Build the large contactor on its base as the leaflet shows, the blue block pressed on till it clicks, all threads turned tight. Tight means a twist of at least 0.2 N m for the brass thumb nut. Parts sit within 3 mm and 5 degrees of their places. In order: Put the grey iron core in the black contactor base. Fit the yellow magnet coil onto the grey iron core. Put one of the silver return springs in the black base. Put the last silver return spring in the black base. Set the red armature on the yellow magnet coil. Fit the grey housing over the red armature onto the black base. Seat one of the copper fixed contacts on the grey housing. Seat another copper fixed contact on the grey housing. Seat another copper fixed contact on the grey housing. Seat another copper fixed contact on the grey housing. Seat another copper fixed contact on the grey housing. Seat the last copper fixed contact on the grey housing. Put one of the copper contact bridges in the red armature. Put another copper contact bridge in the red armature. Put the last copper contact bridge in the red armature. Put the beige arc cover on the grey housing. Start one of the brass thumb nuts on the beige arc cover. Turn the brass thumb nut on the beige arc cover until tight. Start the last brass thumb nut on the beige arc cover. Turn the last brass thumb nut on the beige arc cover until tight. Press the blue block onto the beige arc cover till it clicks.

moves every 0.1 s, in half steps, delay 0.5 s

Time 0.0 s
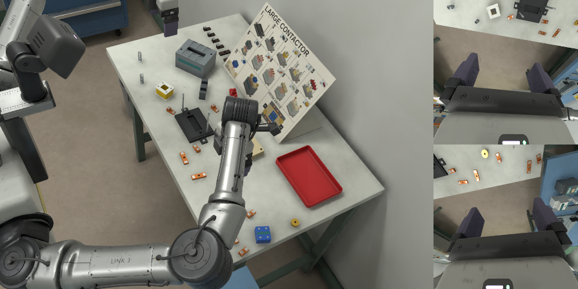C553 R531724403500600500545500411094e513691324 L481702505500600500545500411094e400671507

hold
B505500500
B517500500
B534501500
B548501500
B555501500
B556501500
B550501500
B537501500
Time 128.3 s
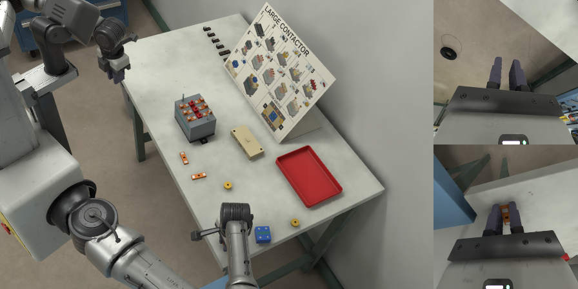C553 R537796377500600500459500591015e530727298 L442756498500600500574500433018e365699524

R488454547500498500500
R479454577e544488570
R473456606e558484601
R469458619500498500500e559484618
R468462619e549484629
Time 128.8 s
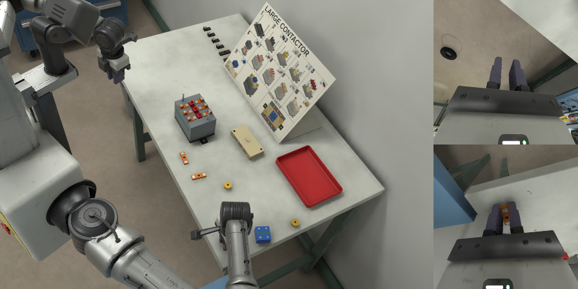C553 R536793378500600500459500591015e531727299 L442756498500600500574500433018e365699524

R466460620500496500500e539480633
R467460622e530478636
R467460622e519478632
R467462622501498502500e508480632
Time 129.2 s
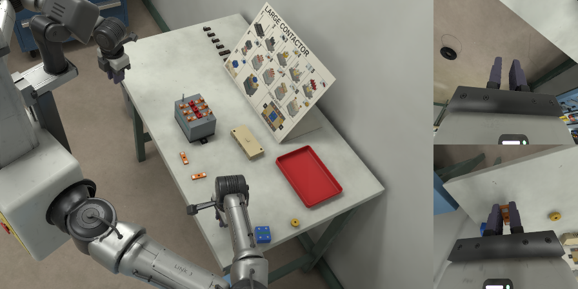C553 R531784397500600500457500590015e541724317 L442756498500600500574500433018e366698524

R466462620e498480630
R467460622502498499500e489476628
R467462622502498499500
R467462622502496499500
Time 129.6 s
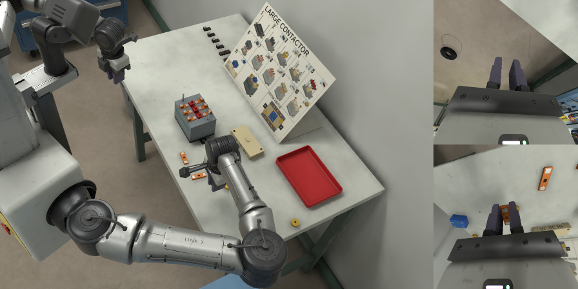C553 R524775422500600499456501590015e548720345 L442755498500600500574500433018e366698524

R466464620
R467478618
R470492610500498500500e455492601
R478514584
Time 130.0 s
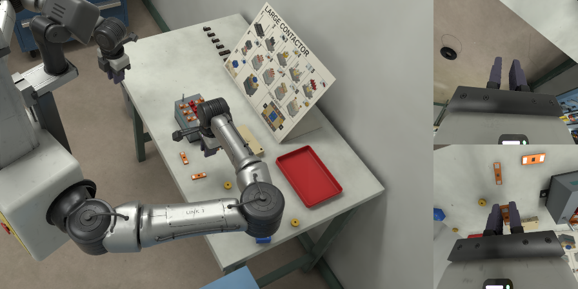C553 R518768447500600499454501589015e546715371 L442756498500600500574500433018e365699524

R487526554
R495530524502500499500
R501522506
hold
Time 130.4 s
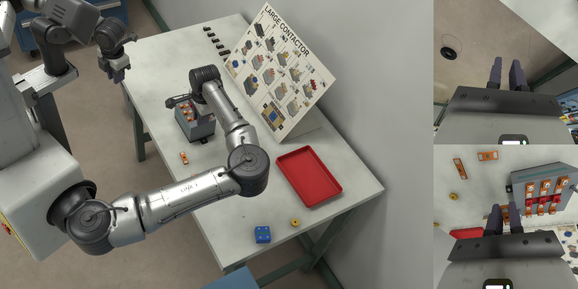C553 R511763471500600499453501588015e538713395 L442756498500600500574500433018e365699524

R502504499
hold
hold
R499506498
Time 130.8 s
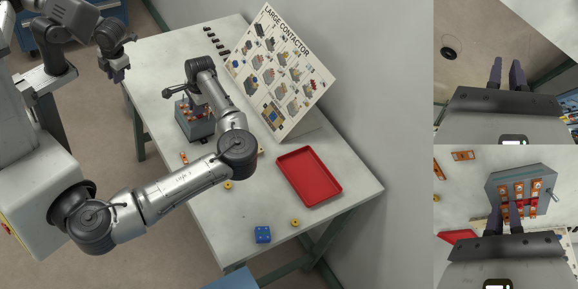C553 R509767479500600500452500588015e534716401 L442756498500600500574500433018e365699524

R501512497
R502514499
R500512500
hold
R500502500
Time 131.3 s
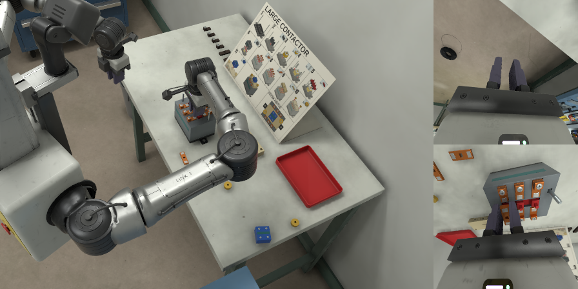C553 R509768479500600500452500588015e534716401 L442756498500600500574500433018e365699524

hold
hold
R500506500
R500512500502500499500
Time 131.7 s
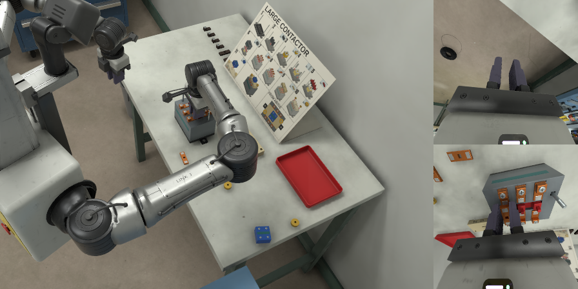C553 R509771479500600500452500588015e535718401 L442756498500600500574500433018e365699524

R500512500
R500508500500500500510
R500504500500500500503
hold
hold
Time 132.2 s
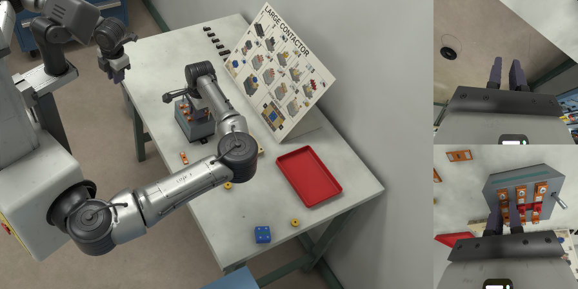C553 R509772479500600500452500588015e535718401 L442756498500600500574500433018e365699524

hold
hold
R499484498
R500468491500502500509
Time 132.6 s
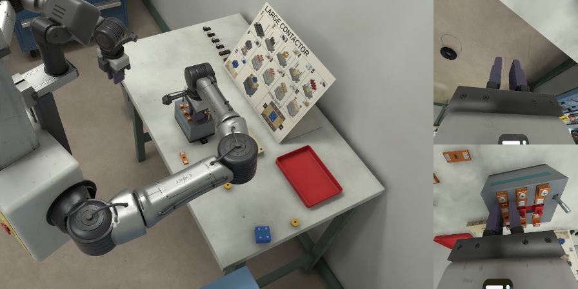C553 R509773479501600501452500588018e535719401 L442756498500600500574500433018e365699524

R503464468500504500500
R504478439500506500500
R504504406500508500500e538492422
R505530388498510501500e540502408
R505554384498512501500
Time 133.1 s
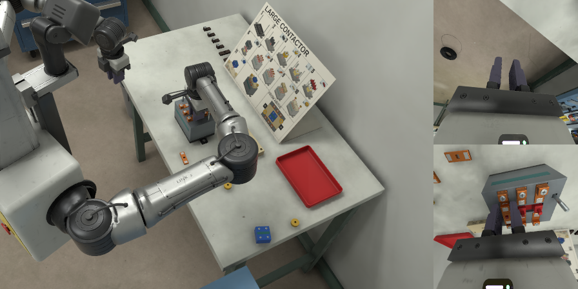C553 R509770478501600501453500588018e535717400 L442756498500600500574500433018e365699524

R504568391498510501500
R503572398498510501500
R505570408498508501500
R503558429501506502500
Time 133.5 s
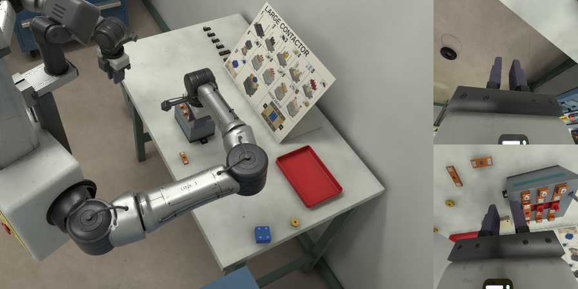C553 R510770461501600501458499591027e542716386 L442756498500600500574500433018e365698524

R502544451500504500500
R499530474
R500520491
R501510497
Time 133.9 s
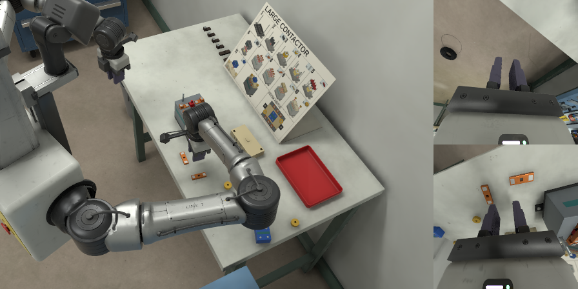C553 R511784440501600500464500593027e547723368 L442756498500600500574500433018e365699524

hold
hold
hold
R499512503
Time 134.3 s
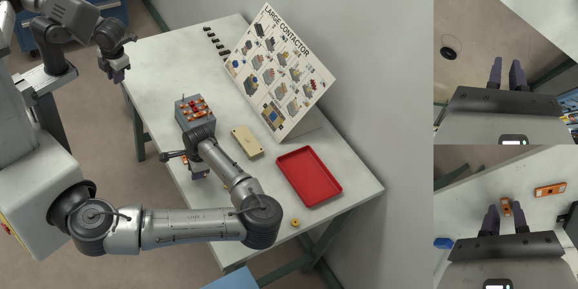C553 R511791433501600500466500594027e548727362 L442756498500600500574500433018e365699524

R499524503
R500526500
R500518500
R500510500
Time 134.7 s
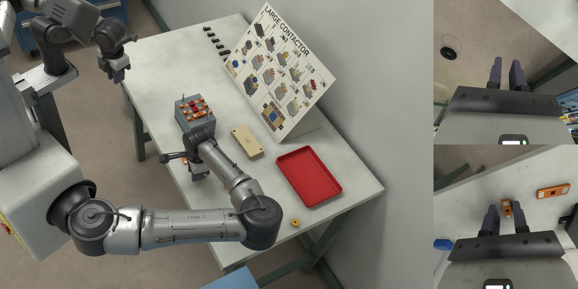C553 R511791433501600500466500594027e548727362 L442756498500600500574500433018e365699524

R500504500
hold
R500500500498500501480
hold
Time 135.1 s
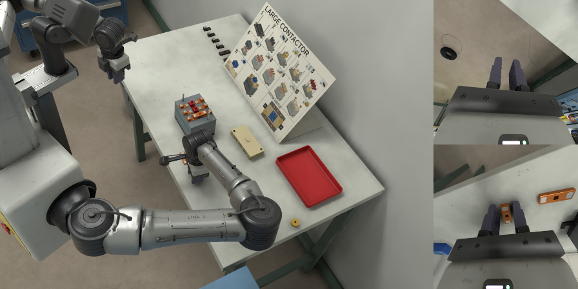C553 R511796433501600500466500594027e547729363 L442756498500600500574500433018e365699524

hold
hold
hold
hold
hold
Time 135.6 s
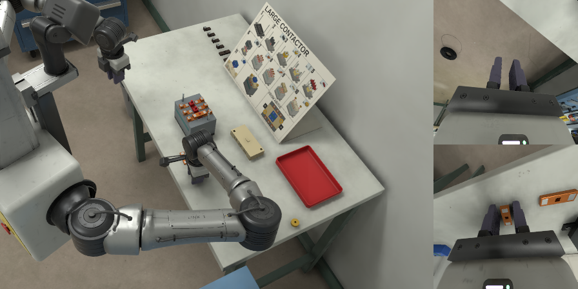C553 R511796433500600500466500594027e547730363 L442756498500600500574500433018e365699524

hold
R500482504
R499460512e501476506
R497438537502498499500e498462529
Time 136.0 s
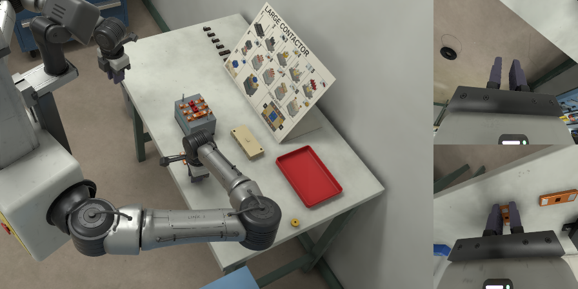C553 R511796433500600500466501594015e547730363 L442756498500600500574500433018e365699524

R493426564500494500500
R491418587500492500500
R489414599501492502500
R489416603500492500500
R490420601500492500500
R489430594502492499500e465460579
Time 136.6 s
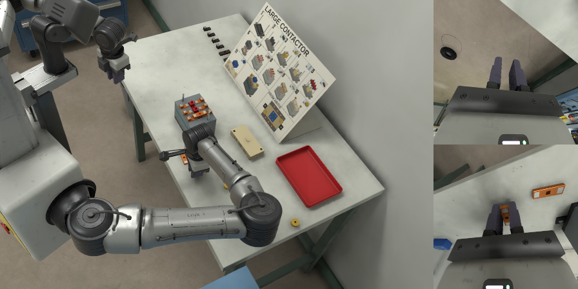C553 R511787438501600500465500594015e547724369 L442756498500600500574500433018e365699524

R490450585502492499500
R491480583502492499500
R490506581500494500500
R493524569500494500500
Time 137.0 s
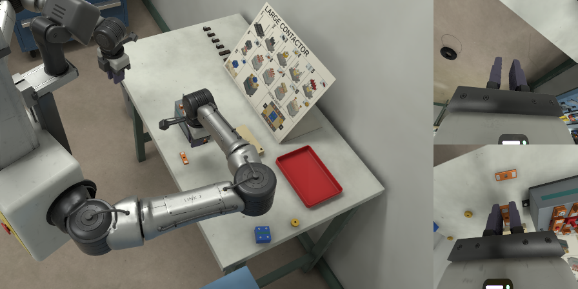C553 R509770458500600499460501591015e542716386 L442756498500600500574500433018e365699524

R495530553
R498528529502498499500
R500522511
hold
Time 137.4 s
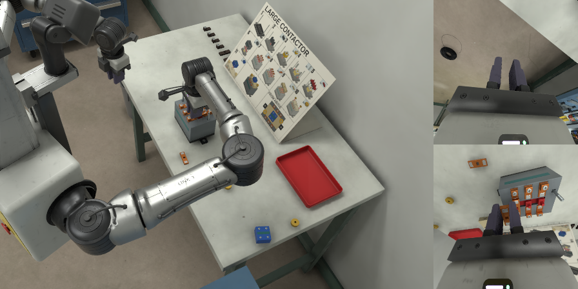C553 R507762476500600500455500589015e534713401 L442756498500600500574500433018e365699524

hold
R500500500
hold
R500502500
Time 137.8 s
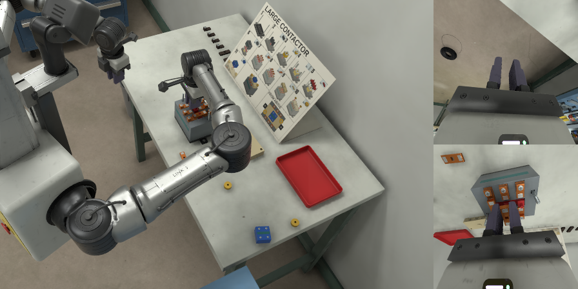C553 R506767485500600500452500588015e530717408 L442756498500600500574500433018e365699524

R499506498
R499512498
R500514500
R500512500
hold
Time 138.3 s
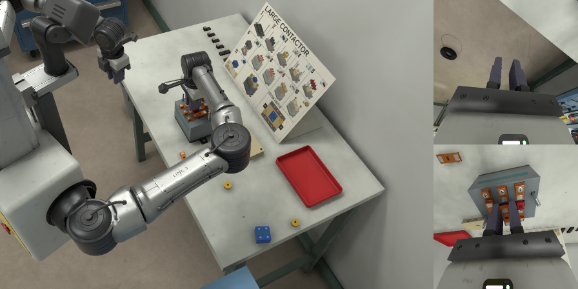C553 R506768485500600500452500588015e530717408 L442756498500600500574500433018e365699524

R500502500
hold
hold
R500506500
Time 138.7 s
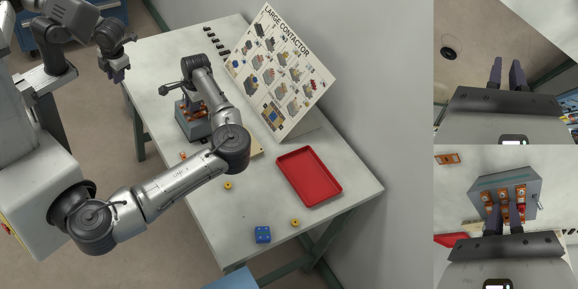C553 R506771485500600500452500588015e530718408 L442756498500600500574500433018e365699524

R500512500
R500514500
R500508500500502500510
R500504500500502500503
hold
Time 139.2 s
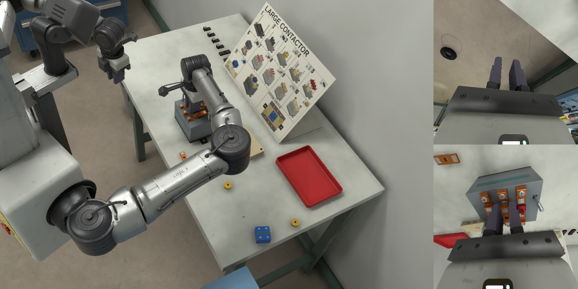C553 R506771485500600500452500588015e531719408 L442756498500600500574500433018e365699524

hold
hold
hold
hold
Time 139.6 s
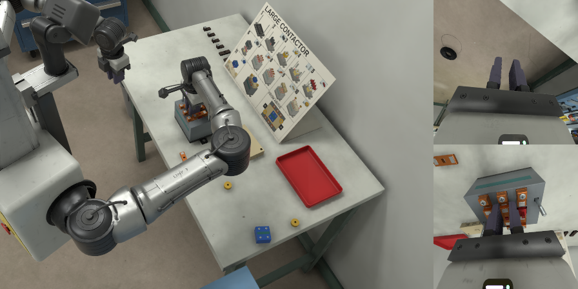C553 R506773485500600500453500588015e531720408 L442756498500600500574500433018e365699524

hold
R500480500500502500500e499480498
R498464496500506500509
R498460486502522499500
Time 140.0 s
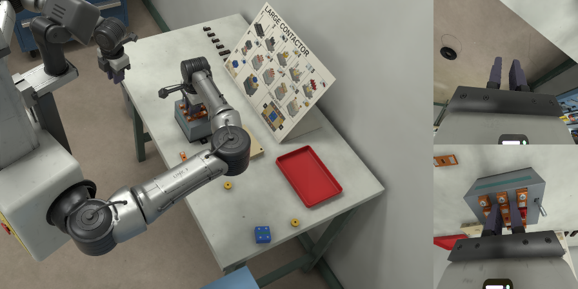C553 R506773485500600500453500588018e531720408 L442756498500600500574500433018e365699524

R497472473500540500500
R495484463500556500500
R492494458500564500500
R492500453500568500500
R492502453498568501500e519490468
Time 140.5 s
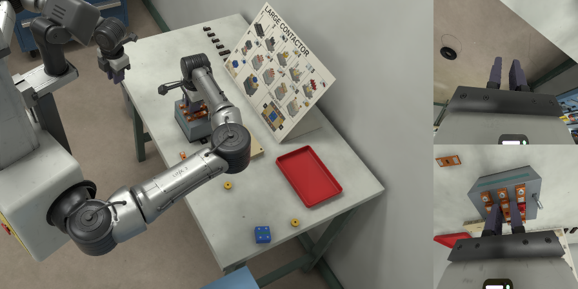C553 R505767483500600501463499593023e531716406 L442756498500600500574500433018e365699524

R493504455498568501500e517488469
R491506456500570500500e515488469
R492510453500570500500
R492510453501568502500
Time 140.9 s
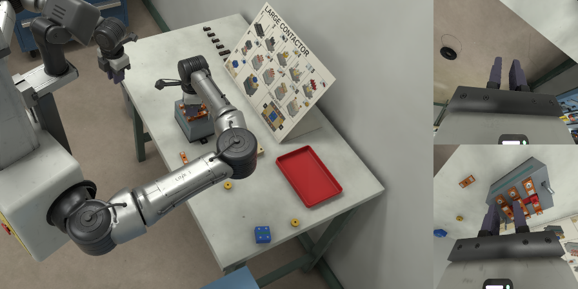C553 R504766476501600501501499600027e535714400 L442756498500600500574500433018e365699524

R493524455499568503500
R491544456498568501500
R493572459498562501500e510530483
R494592466500552500500e508540488
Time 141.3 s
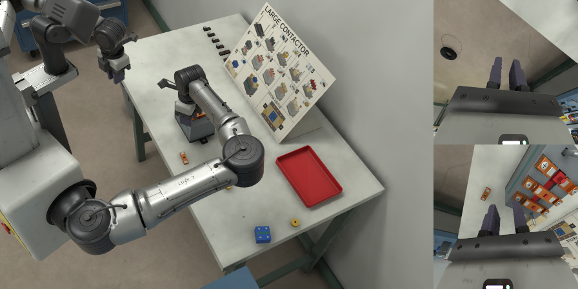C553 R502767466501600501548499588027e538712393 L442756498500600500574500433018e365699524

R495586474500538500500
R497564484500524500500
R499540494500512500500
R501524497
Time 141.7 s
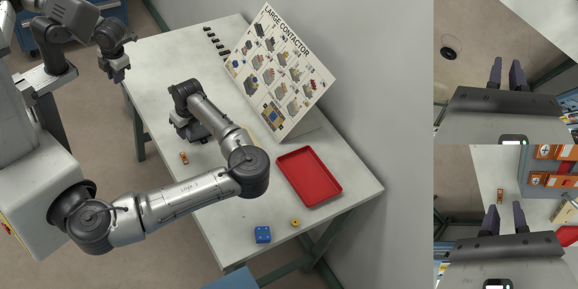C553 R501776457500600500583500556027e541716388 L442756498500600500574500433018e365699524

hold
R500502500
hold
hold
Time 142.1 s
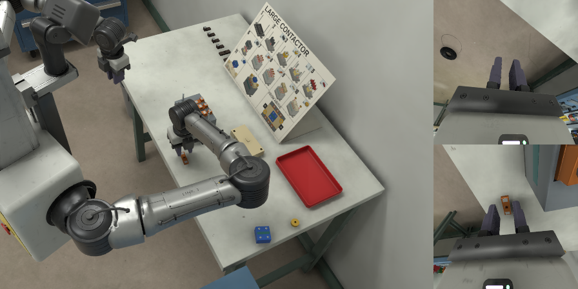C553 R500790453500600500592500539027e542723386 L442756498500600500574500433018e365699524

R498514501
R498526501
R500528500
R500518500
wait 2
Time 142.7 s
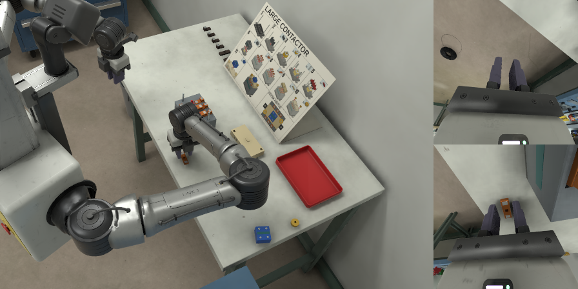C553 R500791453500600500592500539027e542724387 L442756498500600500574500433018e365699524

hold
R500500500500500500480
hold
hold
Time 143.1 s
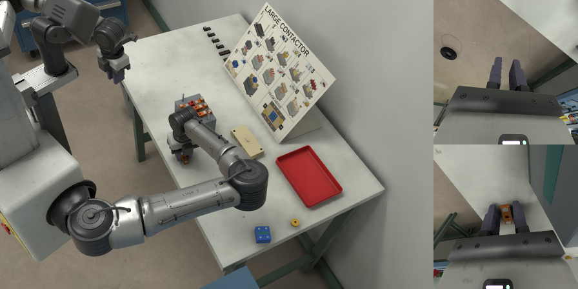C553 R500796454500600500592500539027e542727387 L442756498500600500574500433018e365699524

hold
hold
hold
hold
hold
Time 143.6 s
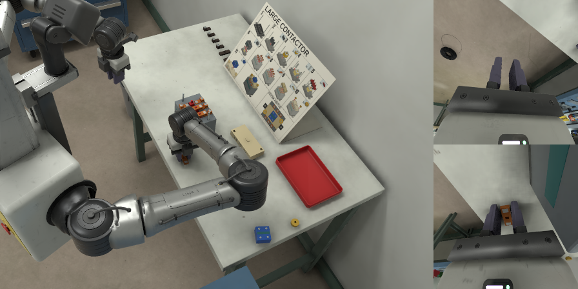C553 R500796454500600500592500539016e542727387 L442756498500600500574500433018e365699524

R501482502
R502458504500504500500
R504426514500514500500
R505404526500528500500e495444509
R508394542500542500500e490438517
R509400555500554500500e483444530
R511428563500564500500e478460538
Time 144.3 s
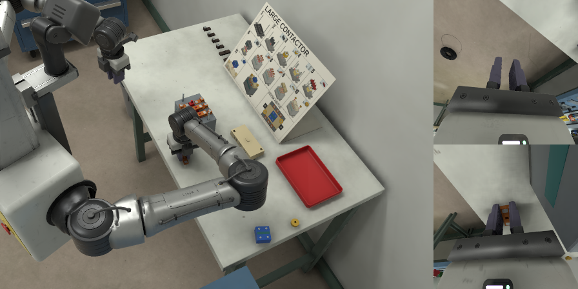C553 R500794454500600500592500539015e542725387 L442756498500600500574500433018e365699524

R510454568500570500500
R511476569500572500500
R511488569500570500500
R512494571502570499500
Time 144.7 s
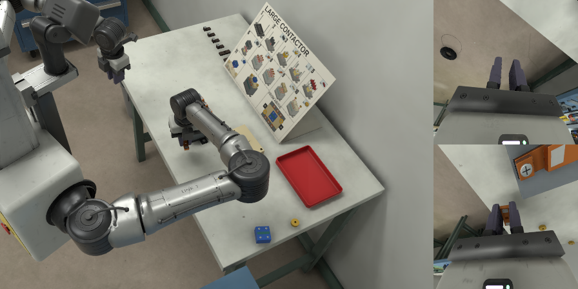C553 R501775460500600500599500516015e540714390 L442756498500600500574500433018e366698524

R511496569502570499500
R510496568502570499500e464496551
R511498563500566500500e463498549
R510504552502552499500e470502540
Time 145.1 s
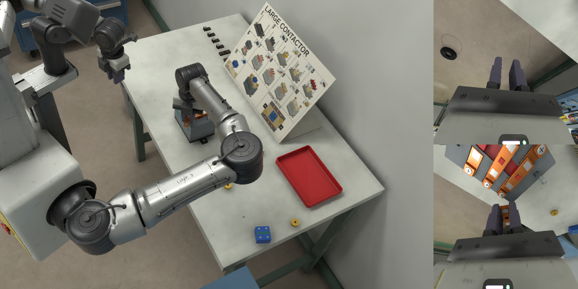C553 R503766474500600499595500467015e534711400 L442756498500600500574500433018e365699524

R507514536502538499500
R504518518500522500500
R501516508
R501510502
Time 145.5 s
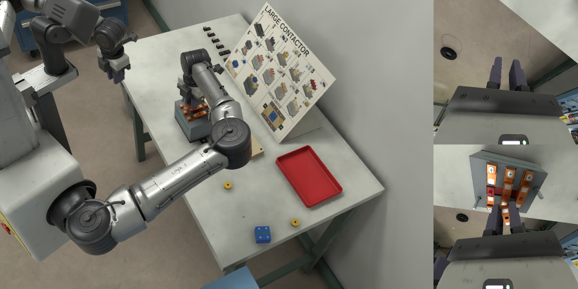C553 R506765488500600500567500426015e527711411 L442756498500600500574500433018e365699524

hold
hold
hold
R500506500
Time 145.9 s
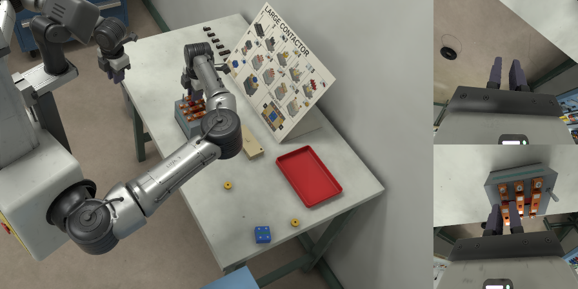C553 R507767494500600500548500412015e524713415 L442756498500600500574500433018e366698524

R500512500
R500514500
R500510500
R501506502
hold
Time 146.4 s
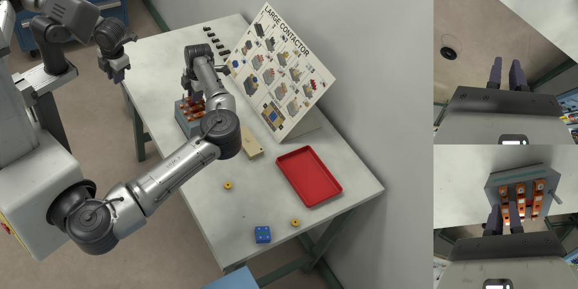C553 R507768495500600500548500412015e524713415 L442756498500600500574500433018e365698524

R500500500
hold
hold
R500506500
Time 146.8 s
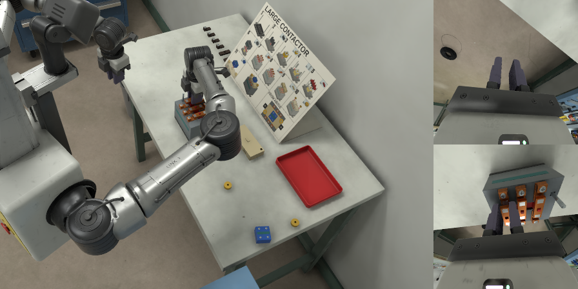C553 R507771495500600500548500412015e524715415 L442756498500600500574500433018e365698524

R500512500
R500512500
R500508500500500500510
R500504500500500500503
hold
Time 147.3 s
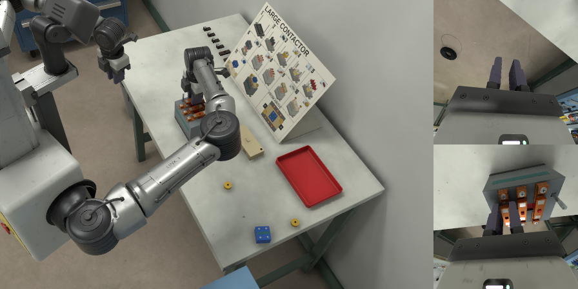C553 R507771495500600500548500412015e524715415 L442756498500600500574500433018e365698524

hold
hold
hold
hold
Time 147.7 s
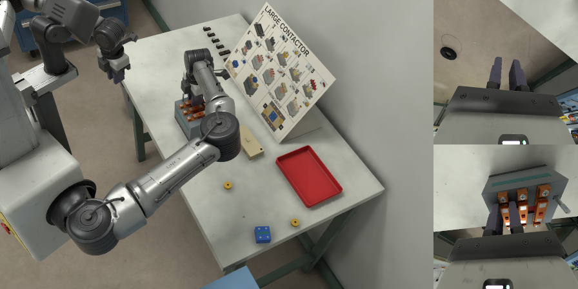C553 R507773495500600500548500412019e524716416 L442756498500600500574500433018e365698524

hold
R502484499
R507466497500494500540
R524452489500478500540
R541452480500462500540e517470475
R557462470500446500540
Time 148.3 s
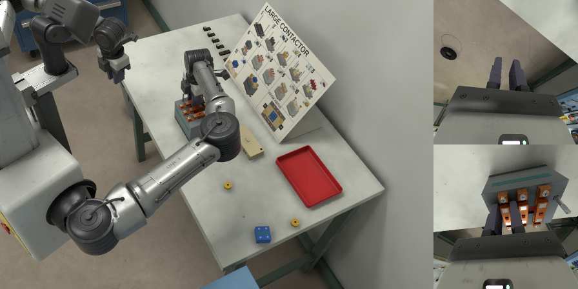C553 R507773495500600500548500412018e524716416 L442756498500600500574500433018e365698524

R566474466500436500540
R567486464500432500535
R567494464500434500500
R566500466500436500500
